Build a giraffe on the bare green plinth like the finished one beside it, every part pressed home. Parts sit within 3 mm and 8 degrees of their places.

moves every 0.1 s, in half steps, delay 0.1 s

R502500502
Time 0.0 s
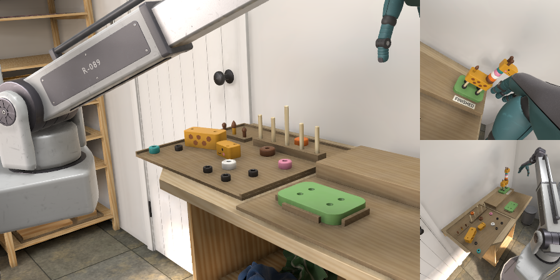C516 R582526449500600500592500540093t515490622i521603619m504605623r487605619l472601598e537486444

B496498500
B485492500
B471485500
B460480500
B454477500
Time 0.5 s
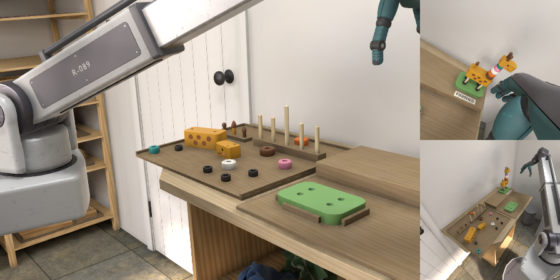C516 R576526443499600500592500540093t515490622i521603619m504605623r487605619l472602598e533486439

B453476499
B458479499
B468484500
B481490500
hold
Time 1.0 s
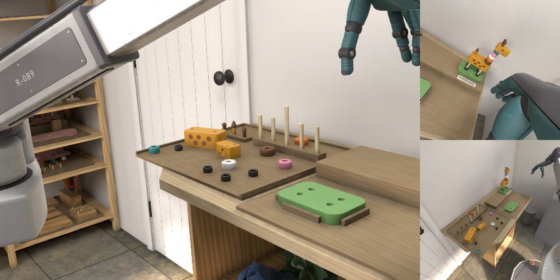C516 R560526423500600501592500540093t515490622i521603619m504605623r487605619l472602598e517486419

hold
hold
hold
hold
hold
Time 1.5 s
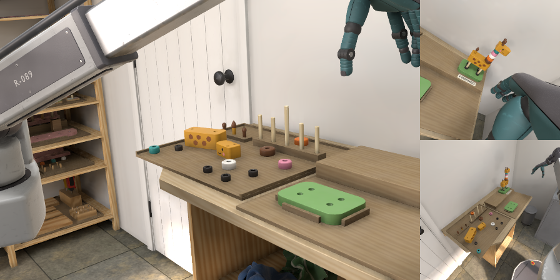C516 R560526423500600500592500540093t515490622i521603619m504605623r487605619l472602598e516486417

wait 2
Rr500499500
Ri501500500m501500500r500485503l500495503
Ri502500500r500456498l502473507
Rm502500500r503435474l506447497
Rr504444459l509441476
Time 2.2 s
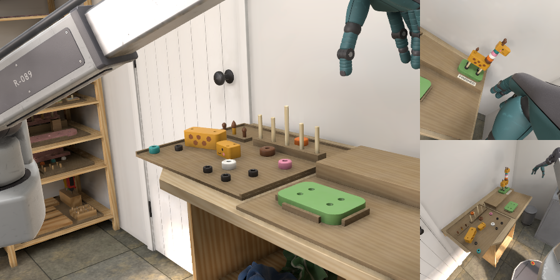C516 R560526423500600500592500540093t515490622i523603619m505605623r487576622l472586605e515486417

Ri501500500r503470466l507459470
Rr502491479l504483476
Rr500498494l502495491
R502500502t500502500i500499500m500499500r500499494l502498493
R497504514t500505500i500496501m500495500r500499497
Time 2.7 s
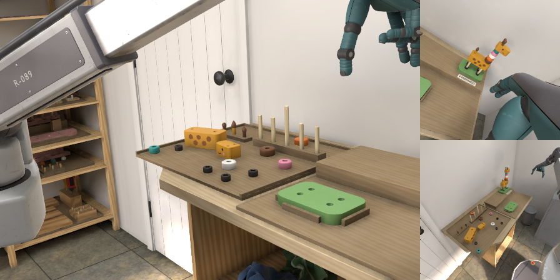C516 R560526423500600500592500540093t515490622i524603619m506605623r491532581l480534575e515486417

R492510529500498500500t500508500i500493502m500492500l502499496
R486518548500496500500t500510500i500491503m500490500
R483526566500494500500t500511500i500491503m500489500
R476536587500492500500t500511500i500491502m500489500
R471544604500492500500t500511500i500491501m500488500
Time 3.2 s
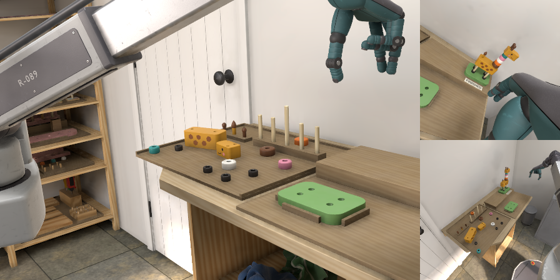C516 R556531434500600500590500543075t515503622i524592622m506592623r491531578l482532571e512490425

R467548612500490500500t500509500i500490501m500489500
R467550614500490500500t500507500i500490500m500489500
R467552614500490502500t500505500i500490500m500495500
R467556614502490502500t500505500i500492500m500495500
R467558612502490500500t500506500i500498500m500496500
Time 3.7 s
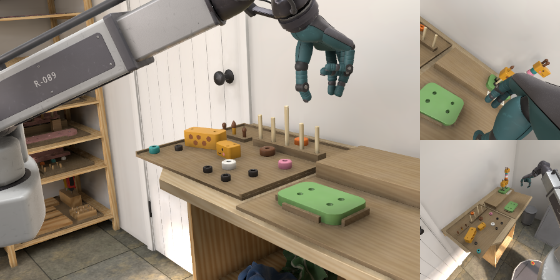C516 R547544464500600499586501551048t515515622i524577623m506578623r491531578l482532571e504502449

R467558612502490500500t500503500i500498500m500499500
R468560610502492500500t500507498i499493499m500494498r500500498l501500499
R468562608500492500500t500497500i500498500m500499500r500500499l501500500
R468564608500490500500t500499500
R468564608502490500500t500500501
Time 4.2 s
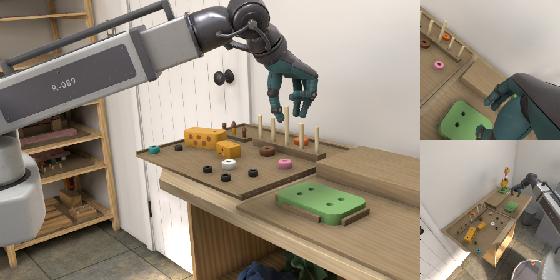C516 R538561494500600499582501558037t515520622i523572623m506573622r491531578l482532570e495516473

R468566606502490500500t500502500
R470568606502490500500i500501500
R470570606500492500500
R469570602500492500500
R473566594502492500500
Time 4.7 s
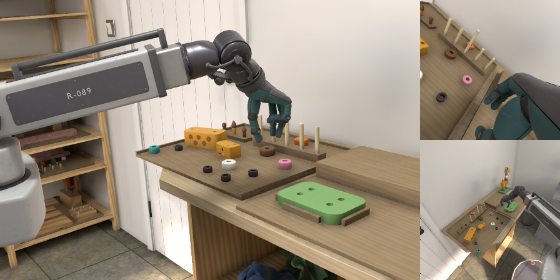C516 R529579523500600499576501565038t515521622i524574623m506574623r491531578l482532570e487531495

R477560583502492500500
R483550566502494498500
R488542549502496498500
R492530529
R497518516
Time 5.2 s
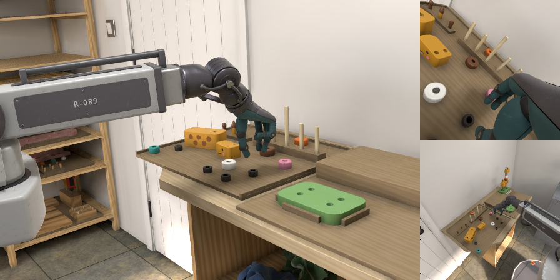C516 R523593541500600500573500569038t515521622i524574623m506574623r491531578l482532570e483543510

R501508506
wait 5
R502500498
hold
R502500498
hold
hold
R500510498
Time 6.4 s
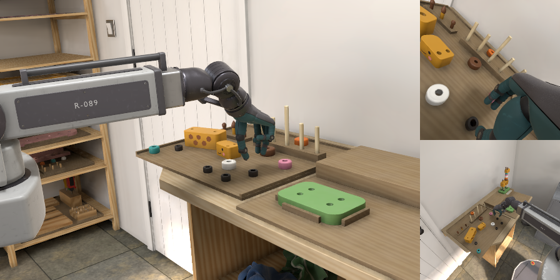C516 R523595542500600500573500569038t515521622i524574623m506574623r491531578l482532570e483545511

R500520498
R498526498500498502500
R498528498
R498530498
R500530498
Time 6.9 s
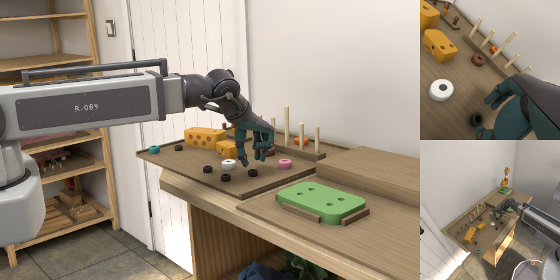C516 R522600542499600500572500569038t515521622i524574623m506574623r491531578l482532570e482549511

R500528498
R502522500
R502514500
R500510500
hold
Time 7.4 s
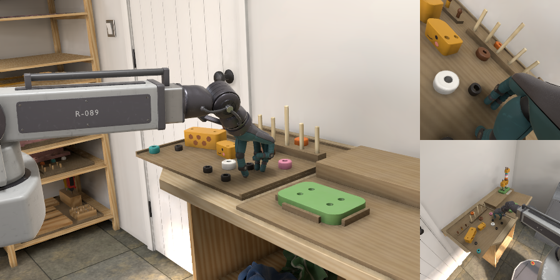C516 R522606542499600500572500569038t515521622i524574623m506574623r491531578l482532570e482554511

hold
hold
R502484500
R503468505500504500500
R500458522500514500500
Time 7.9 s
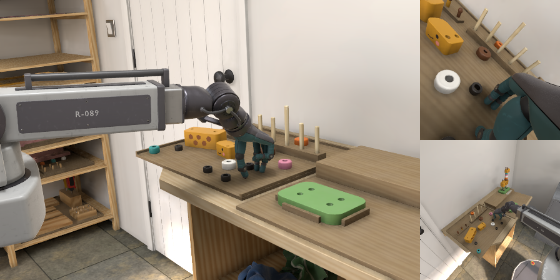C516 R522605542499600500572500569038t515521622i524574623m506574623r491531578l482532570e482554511

R496454542500524500500
R495470554500530498500
R498490553500530498500
R499502536500520500500
R498504520500512500500
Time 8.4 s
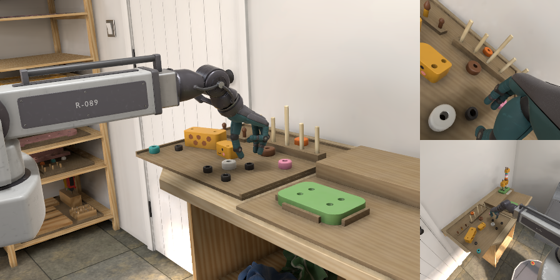C516 R521597552500600500585500553038t515521622i524574623m506574623r491531578l482532570e478547523

R500502508
hold
R502500498
hold
R502502498
R502510498
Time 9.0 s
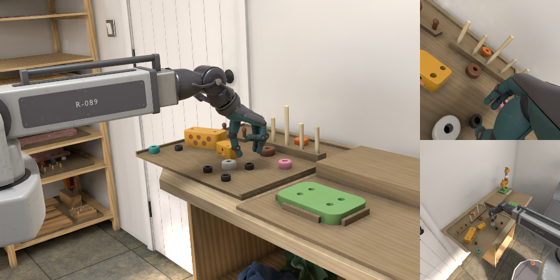C516 R521597555500600500588500548038t515521622i524574623m506574623r491531578l482532570e477547526

R500520498
R500528498502500500500
R500530498
R502528498
R502522500
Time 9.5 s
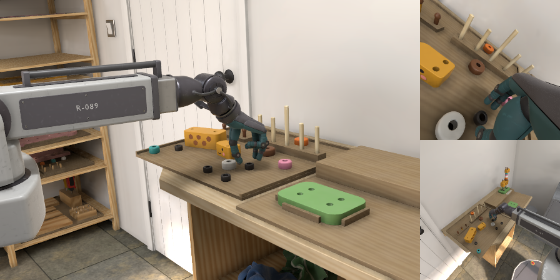C516 R521603555500600501588499548038t515521622i524574623m506574623r491531578l482532570e477552525

R502516500
R502512498
hold
hold
hold
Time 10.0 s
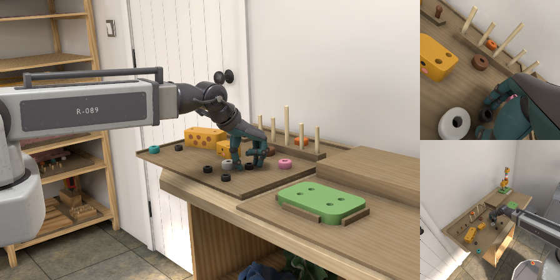C516 R521607555500600501588499548038t515521622i524574623m506574623r491531578l482532570e477555525

R500500500
R500500502t500501500i500496500m500498500
Rt500505500i500493500m500495500
Rt500508500i500490500m500491500
Rt500511500m500489500
Rt500511500i500493499
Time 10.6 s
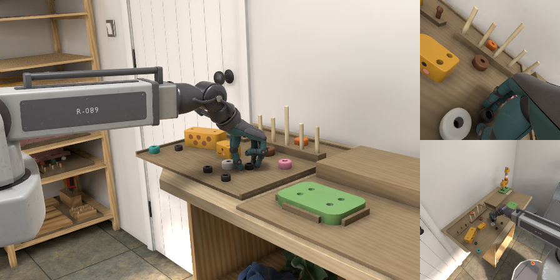C516 R521607555500600501588499548025t515526622i524566623m506567623r491531578l482532570e477555526

Rt500504500i500494499m500495500
Rt500502499i500498500m500498499
Rt500506497i499497500m500496498r500499497l501500498
Rt501511496i499495499m500494497r500499496l502499496
Rt501512496r500499496
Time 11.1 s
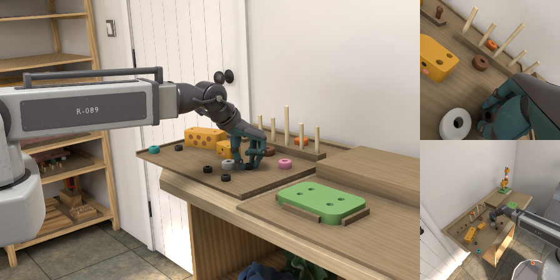C516 R521607555500600501588500548018t515530622i524562623m506563623r491531577l482532569e477555526

R502498498t501513496i499493498m500493497r500499496l502499496
R502490498r500499496l501499496
R503478496m500493498r500499496l501499496
R509464487500502502500i499494499r500499496l501500496
R516456471500504502500r500499496l501500497
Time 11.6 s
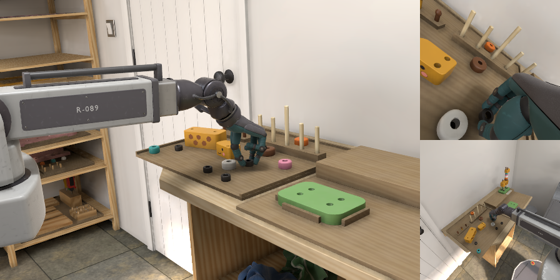C516 R521603555500600501588500548017t516530622i524561622m506562623r492529572l483530562e477553526

R528460442500508500500r500499496l501500497
R539468418500510500500r500499496
R546474401500512500500
R550480392498514500500t501512496r500500496l500501499
R553482388498516500500
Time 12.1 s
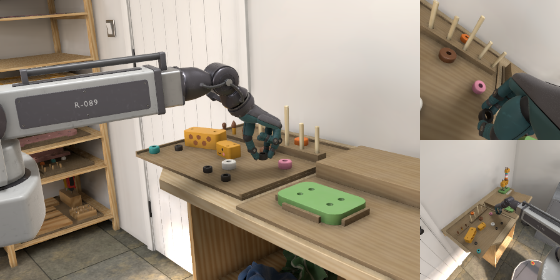C516 R530594535500600501592500540017t516530622i524561623m506562623r492528567l484530558e482545513

R553486388500516500500
R554490386500514500500
R554492386498514500500
R555496389498516500500r500501497l501500500
R555500391498516500500
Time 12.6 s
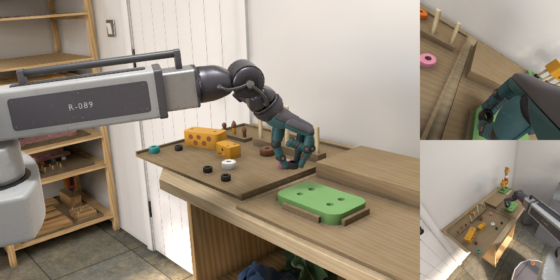C516 R544591505500600501596500527017t516530622i524561623m506562623r492528565l483531557e493542492

R549502398498514500500
R543504409498512500500
R535512429498510500500
R525520448498506500500
R517518469498504500500
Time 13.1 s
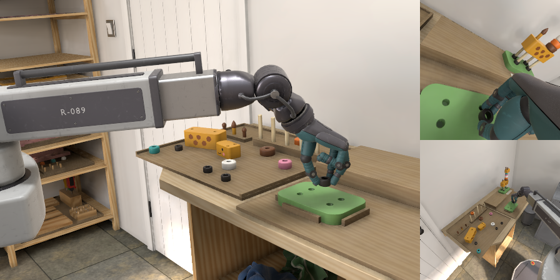C516 R555592481499600501599500516017t516530622i524561623m506562623r492529564l483531556e503543474

R509512484
R503506495
hold
hold
hold
hold
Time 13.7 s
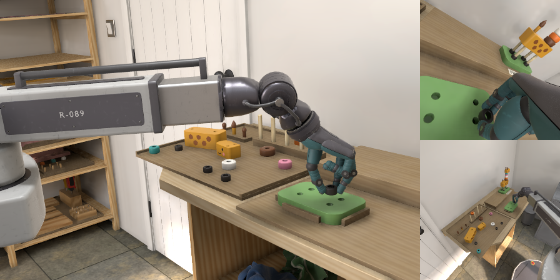C516 R556595478500600500599500515017t516530622i524561623m506562623r492529564l483531556e505545470

hold
R502502502
hold
R502500502
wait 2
R500510502
R500520502
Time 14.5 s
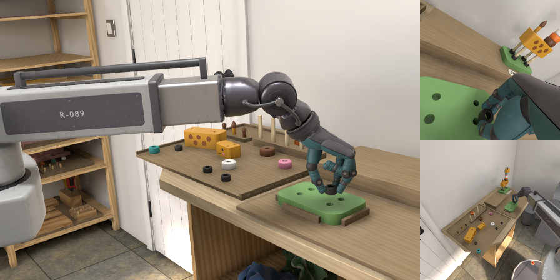C516 R556595478500600500599500515017t516530622i524561623m506562623r492529564l483531556e505545471

R500524502
R500522500
R500516500
R502510500t501510497i499496499m500495498r500500499
R502506500t500503499i500499500m500498499
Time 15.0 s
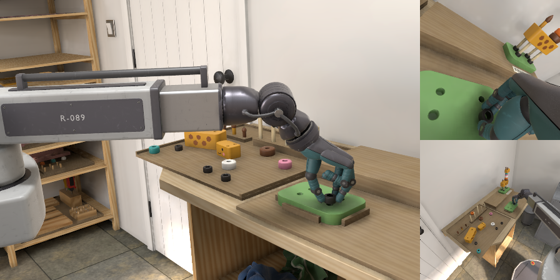C516 R556600478500600500599500515017t516530622i524561623m506562623r492529564l483531556e505549471

R502504500t500499500i500501500m500501500r499500500l499500500
Rr499500500l499500500
Ri500501500m500501500r500500499l501500500
Rt500499500i500501500m500501500r501500500l501500500
Rt500497500i500503500m500503500
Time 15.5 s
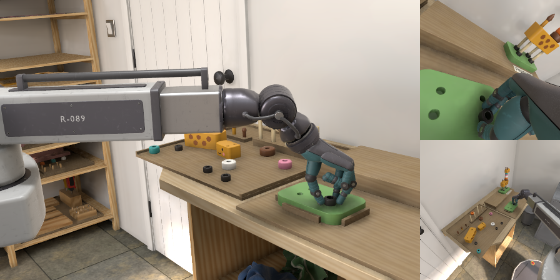C516 R556601478500600500599500515020t515528622i524563623m506564623r492529564l483531556e505550471

Rt500493499i500511500m500509499r500500503l500500502
Rt500493500i500510500r499500503l500500509
R500498500t500496500i500507500m500506500r499501509l500500507
R500486502t500500501i500501500l499501510
R497470505500502500500t500501500r499501504
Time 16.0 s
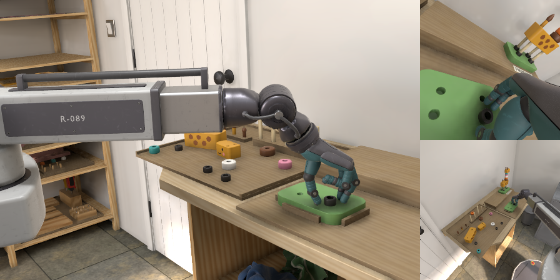C516 R556600478500600500599500515037t515521622i524573623m506573623r492529571l483530563e505550471

R488458518500510500500r500501503
R472456537500520500500t500499500i500501500m500501500r500501503
R452466564500532500500r500501503l501501502
R434482587500542500500l501501502
R425492597500548500500l500501502
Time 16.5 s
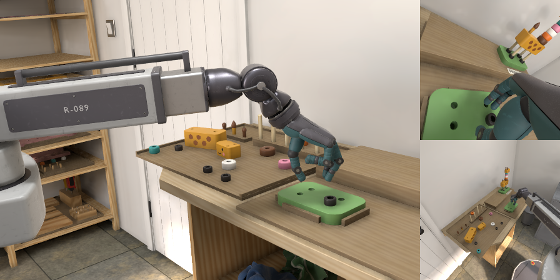C516 R548591489500600500600500497037t515521622i524573623m506574623r492531577l482532569e498542481

R425498601500550502500
R425504601500550502500
R423510601502548500500
R419514598502548500500
R418516594500548502500
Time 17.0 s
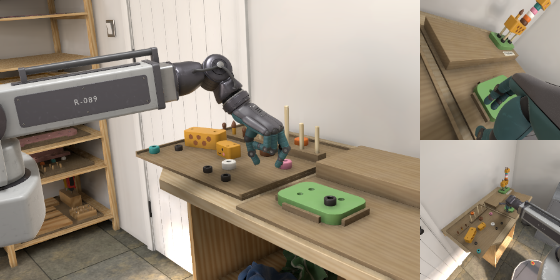C516 R527591515501600500588499453038t515521622i524573623m506574623r492531578l482532570e479542512

R420518582499544504500
R427520569501538504500
R442522554501530504500
R457522540502522502500
R474518525502514502500
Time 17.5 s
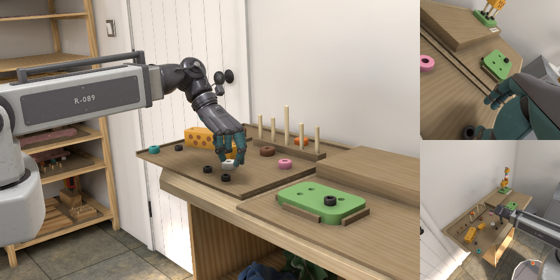C516 R507595534501600499566499425038t515521622i524573623m506574623r492531578l482532570e467546536

R487512514501508504500
R495506505
hold
hold
R502500500500500500500
hold
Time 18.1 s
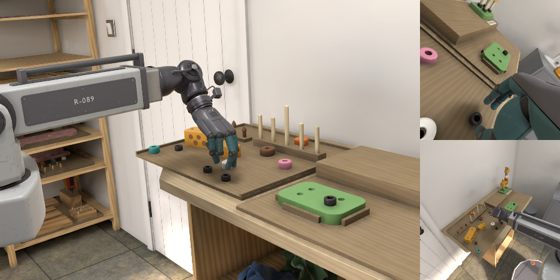C516 R504597537500600500562500422038t515521622i524573623m506574623r492531578l482532570e465547540

R502502498
R504512499
R506520499
R506526499
R504530499
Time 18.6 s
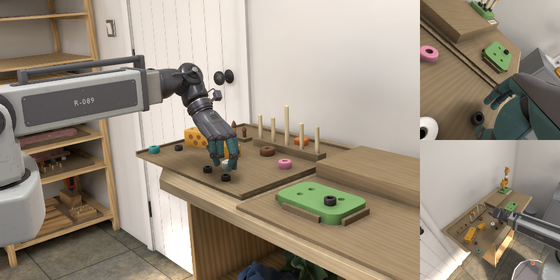C516 R505600537500600500562500422038t515521622i524573623m506574623r492531578l482532570e466549540

R502528498
R502522498
R502516498
R502510498
hold
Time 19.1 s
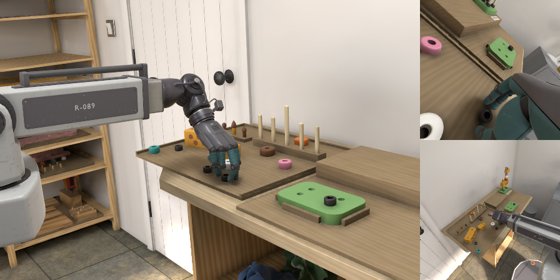C516 R505606537500600500562500422038t515521622i524573623m506574623r492531578l482532570e466554540

hold
R502500500
hold
Rt500502500i500497500m500497500
Rt500506500i500493500m500494500
Rt500509500i500490500m500491500
Rt500511500i500491500m500490500
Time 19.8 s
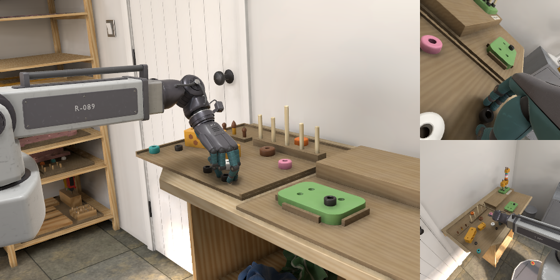C516 R505607537500600500562500422030t515524622i524569623m506570623r492531578l482532570e466555540

Rt500510500i500493500m500494500
Rt500501500i500495499m500494500
R502502498t500504498i499498500m500498499
Rt501508496i499496499m500495497r500499497l501500498
R502500498t501514495i498495499m500495497r500499496l502499496
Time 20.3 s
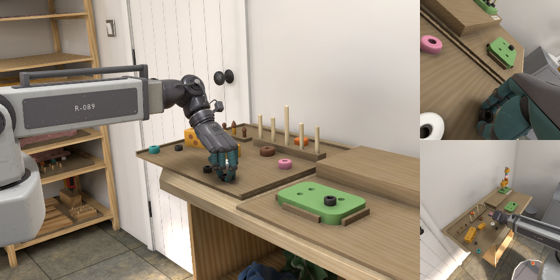C516 R505606537500600500562500422019t515529622i524562623m506563624r492531578l482532570e466555540

R502492498t501513496r500499496
R505480497i499494499m500494498r500499496l502499496
R510466490500498500500r500499496l501499496
R522458480500496500500r500499496
R542460462500492500500r500499496l501499496
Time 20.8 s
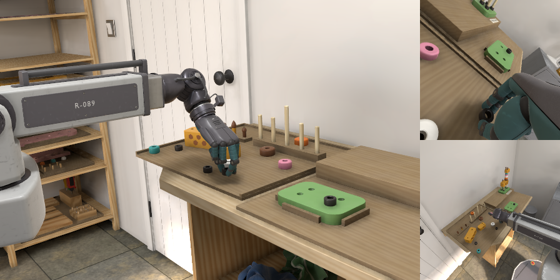C516 R506601535500600500563500423017t515531622i524562623m507563623r492530572l483531563e467551539

R562468443500486500500r500499496l501500496
R575474431500484500500
R582480425500484500500r500499496
R585482421500482500500r500499496l500501498
R585486421500482498500
